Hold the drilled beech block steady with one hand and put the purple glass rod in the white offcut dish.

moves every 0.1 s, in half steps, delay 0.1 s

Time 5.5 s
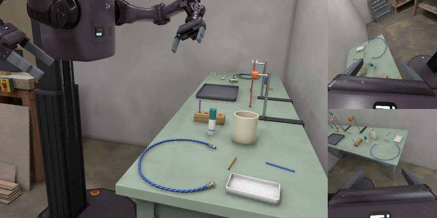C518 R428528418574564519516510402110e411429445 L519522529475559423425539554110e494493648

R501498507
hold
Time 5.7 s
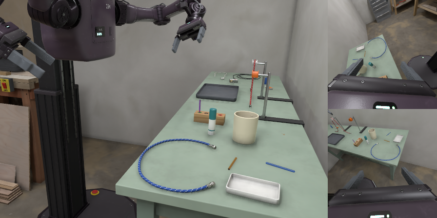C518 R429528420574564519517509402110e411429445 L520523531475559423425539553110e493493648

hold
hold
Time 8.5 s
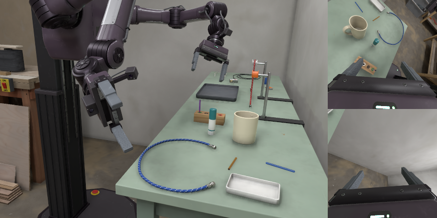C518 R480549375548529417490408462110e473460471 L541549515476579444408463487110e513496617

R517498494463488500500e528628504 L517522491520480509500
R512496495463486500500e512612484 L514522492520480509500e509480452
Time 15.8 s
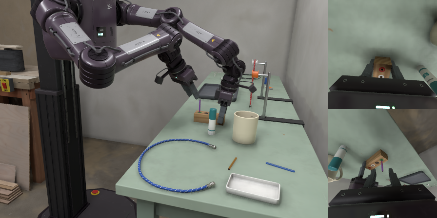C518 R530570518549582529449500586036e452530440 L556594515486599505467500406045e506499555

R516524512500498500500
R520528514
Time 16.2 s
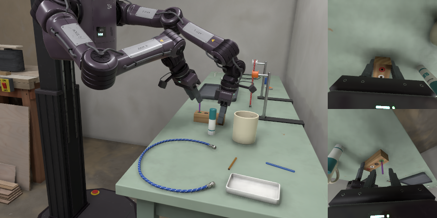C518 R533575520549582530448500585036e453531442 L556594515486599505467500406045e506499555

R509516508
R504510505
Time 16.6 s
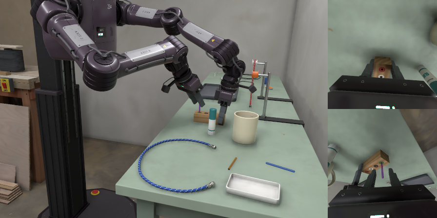C518 R536579522549582530448500585036e454533444 L556594515486599505467500406045e506499555

hold
R499498502500500500494
hold
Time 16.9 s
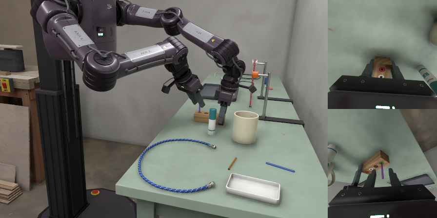C518 R536579522549582530448500585036e454533444 L556594515486599505467500406045e506499555

hold
hold
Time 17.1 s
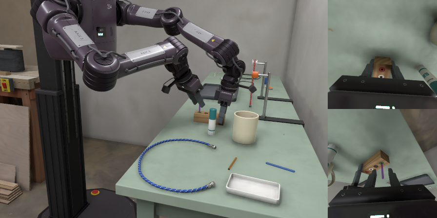C518 R536579522549582530448500585030e454533444 L556594515486599505467500406045e506499555

R498498503500500500494
hold
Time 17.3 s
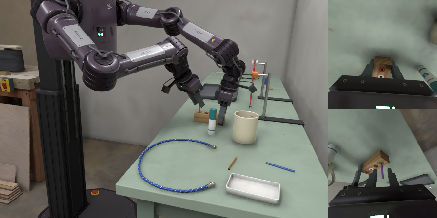C518 R536579522549582530448500585024e454533444 L556594515486599505467500406045e506499555

R497498501500500500494
hold
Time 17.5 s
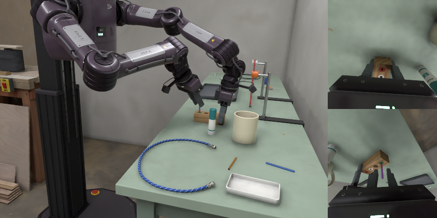C518 R536579522549582530448500585018e454533444 L556594515486599505467500406045e506499555

R499498502500500500494
hold
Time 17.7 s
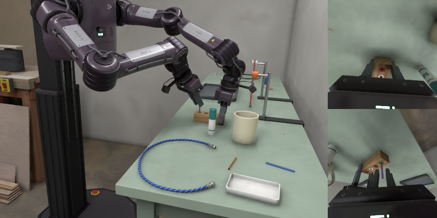C518 R536579522549582530448500585012e454533444 L556594515486599505467500406045e506499555

R499498502500500500496
hold
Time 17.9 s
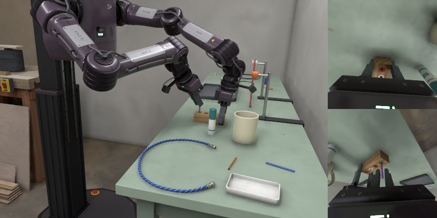C518 R536579522549582530448500585007e454533444 L556594515486599505467500406045e506499555

R497500501500500500497
hold
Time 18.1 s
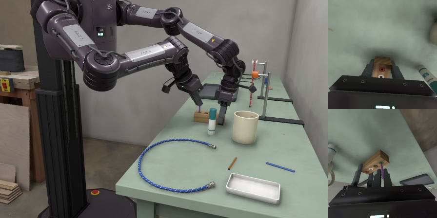C518 R536579522549582530448500585005e454533444 L556594515486599505467500406045e506499555

R496498502
R496494502
R498490503500500500500
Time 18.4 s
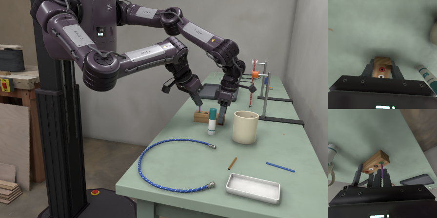C518 R536579522549582530448500585005e454533444 L556594515486599505467500406045e506499555

R499484502500500500504
R497478501
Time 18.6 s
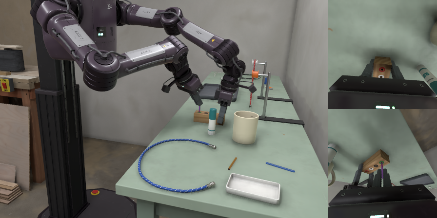C518 R536579522549582530448500585005e454532444 L556594515486599505467500406045e506499555

R497476501
R497476501
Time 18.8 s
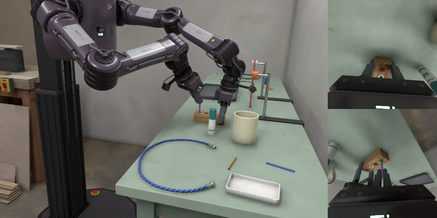C518 R536576522549582530448500585005e455532444 L556594515486599505467500406045e506499555

R499474502
R499474502
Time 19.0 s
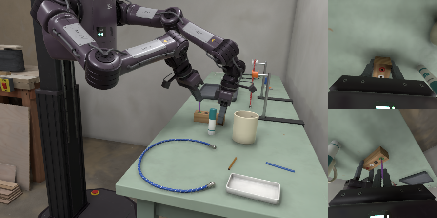C518 R536574522549582530448500585005e455531444 L556594515486599505467500406045e506499555

R497478501
R497482501
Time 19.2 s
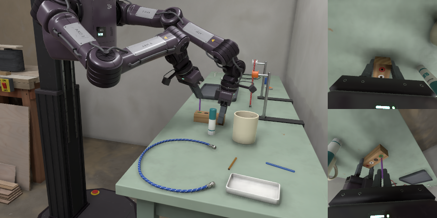C518 R536571522549582530448500585005e456530444 L557594515486599505467500406045e506499555

R499488502
hold
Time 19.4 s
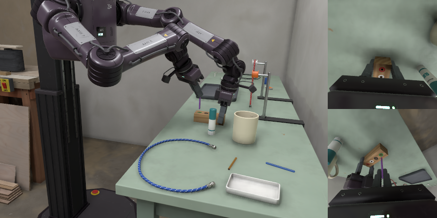C518 R536569522549582530448500585005e457529445 L556594515486599505467500406045e506499555

hold
hold
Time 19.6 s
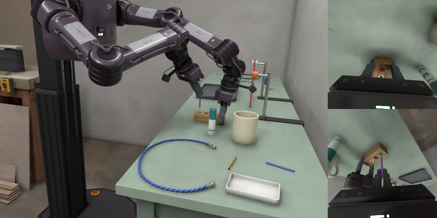C518 R536569522549582530448500585005e457529445 L556594515486599505467500406045e506499555

R489496491495496497500
R480490482490490494500
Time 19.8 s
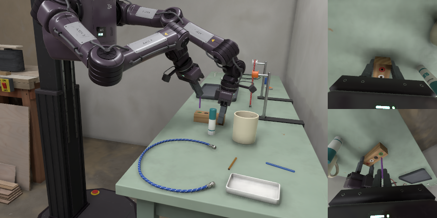C518 R536569522549582530448500585005e457529445 L557594515486599505467500406045e506499555

R472486468484484491500
R469484457479480488500
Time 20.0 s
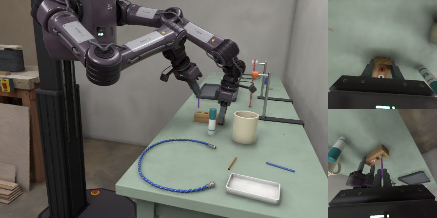C518 R532567518550582528442508581005e455528441 L557594515486599505467500406045e506499555

R468484447477478487500e471476458
R468484443475478488500e467474456
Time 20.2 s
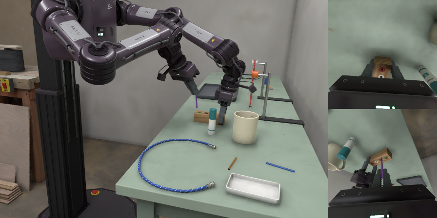C518 R530566514552582525438515577005e453527439 L557594515486599505467500406045e506499555

R473488439473476487500e464476459
R479490435472476489500
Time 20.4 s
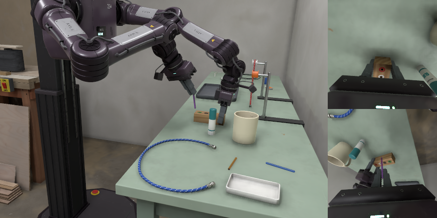C518 R526564505554581521431529567005e447523431 L556594515486599505467500406045e506499554

R483492433474476490500
R486492432474476490500
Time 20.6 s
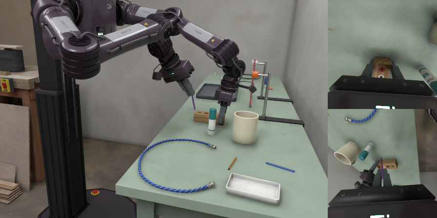C518 R525563499555581518428536559005e445521429 L556594515486599505467500406045e506499554

R490496432471478490500
R495498433471478490500
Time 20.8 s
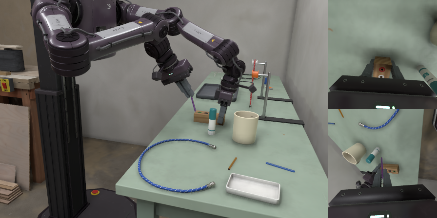C518 R523563491557581515424544548005e440519425 L556594515486599505467500406045e506499554

R497498432473476491500
R500500431472478493500
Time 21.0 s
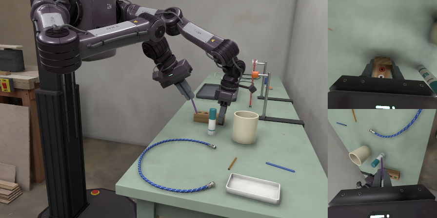C518 R523563484559580511422551536005e435517422 L556594515486599505467500406045e506499554

R502502432470478492500
R504502433470478492500
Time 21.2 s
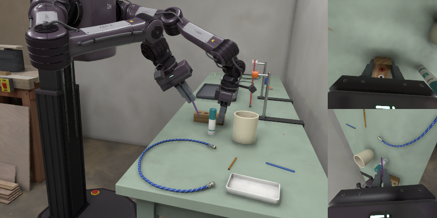C518 R523563476560580508421557524005e430515419 L556594515486599505467500406045e506499554

R506504432471478495500
R509504432471478495500
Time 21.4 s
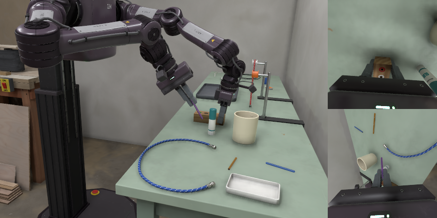C518 R524563468561579504421561510005e426513417 L556594515486599505467500406045e506499554

R511504433469476494500
R511506433469476494500
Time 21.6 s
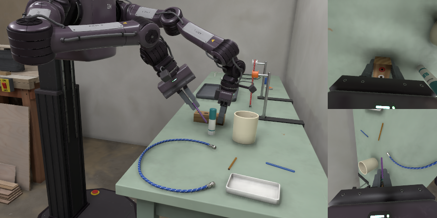C518 R525564460563578501422563497005e422511416 L556594515486599505467500406045e506499554

R513508434470478497500
R514510434469480498500
